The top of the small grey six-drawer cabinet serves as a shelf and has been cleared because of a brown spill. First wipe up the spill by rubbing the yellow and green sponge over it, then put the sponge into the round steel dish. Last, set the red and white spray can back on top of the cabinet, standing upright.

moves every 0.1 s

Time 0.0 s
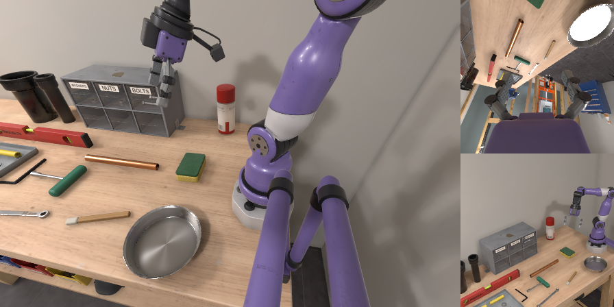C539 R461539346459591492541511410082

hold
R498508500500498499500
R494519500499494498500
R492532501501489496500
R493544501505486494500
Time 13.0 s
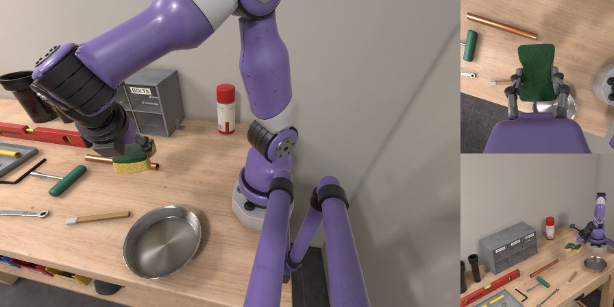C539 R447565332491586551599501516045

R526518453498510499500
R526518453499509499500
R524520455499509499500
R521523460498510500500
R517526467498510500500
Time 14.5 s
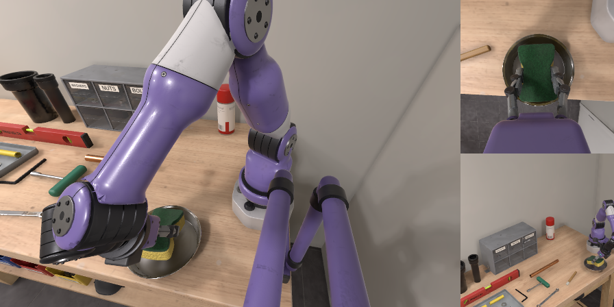C539 R464588301506587550599500489045

R500518500
R500516500
R500514500
R500508500
hold
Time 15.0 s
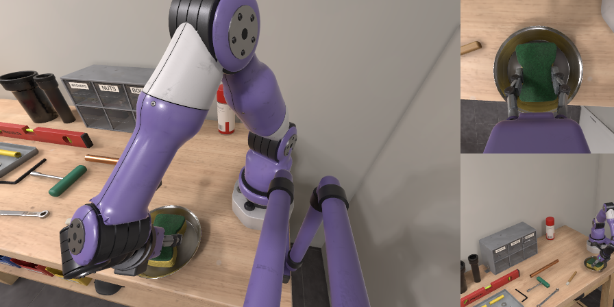C539 R464595301506587550599500489046

hold
R500500500500500500536
hold
hold
hold
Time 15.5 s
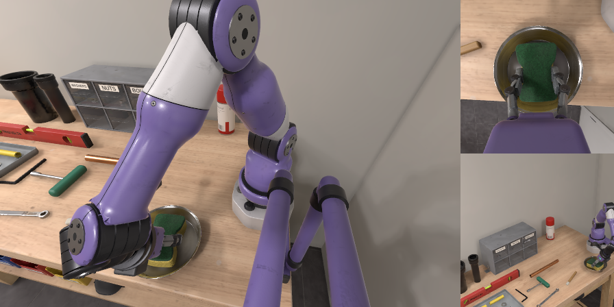C539 R464595300506586550599500489049

hold
hold
hold
hold
hold
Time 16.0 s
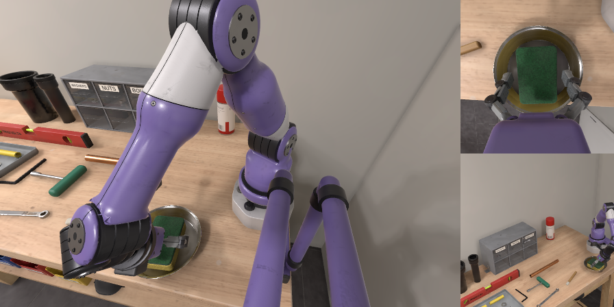C539 R464595301506587550599500489082

hold
R499487498
R499473496
R500463498
R501458505
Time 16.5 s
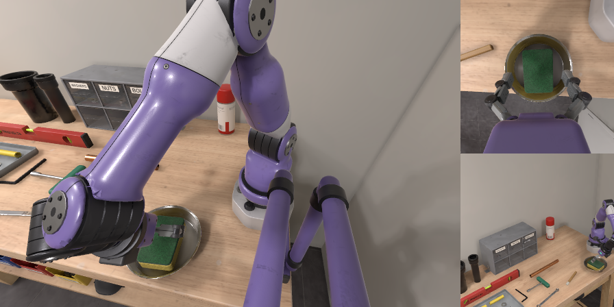C539 R464585300505587549599500489082

R503464524
R505473542
R505478551
R505481554
R506482555
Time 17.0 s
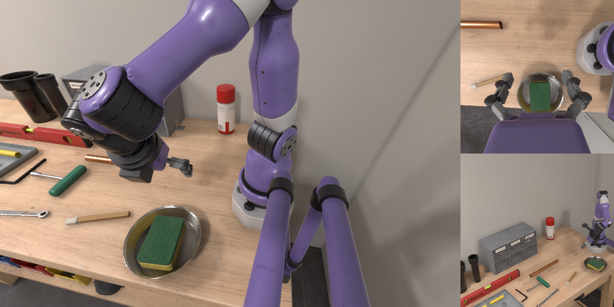C539 R466568324505587549599500489082

R506481555501499500500
R506481555
R507482555
R508483555503499499500
R509484555
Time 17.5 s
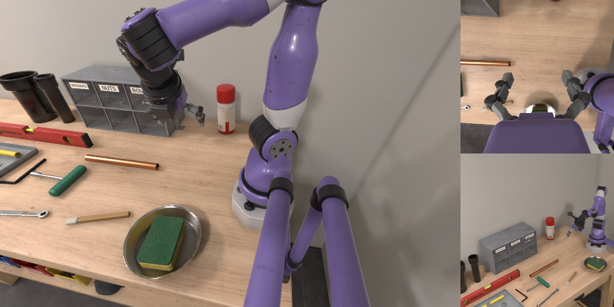C539 R470558355505587549600500490082

R511486555504498500500
R514489555505497500500
R518492555506496500500
R522495554507495500500
R525499553508495500500
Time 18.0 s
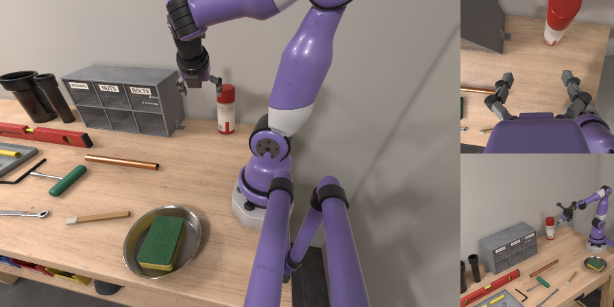C539 R478554382502584555600501496082

R528502551509494500500
R529504546510493500500
R527505541510494500500
R522505531507495500500
R516504521505497500500
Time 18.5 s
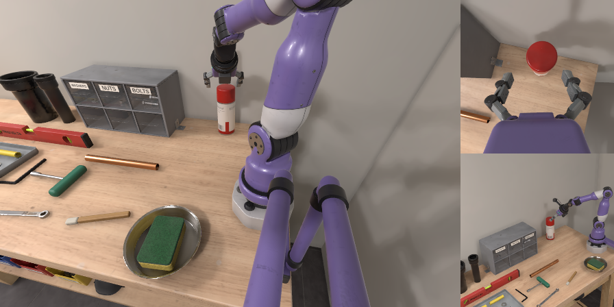C539 R493556406495574567600500508082

R508502511
hold
R500500500501499500500
hold
hold
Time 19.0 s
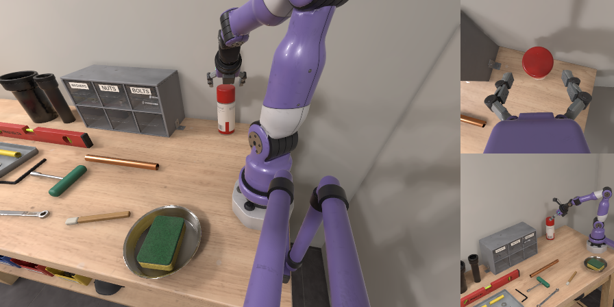C539 R495557408494573568600500509082

R501509503
R501519506
R500522508
R499522509
R499522509
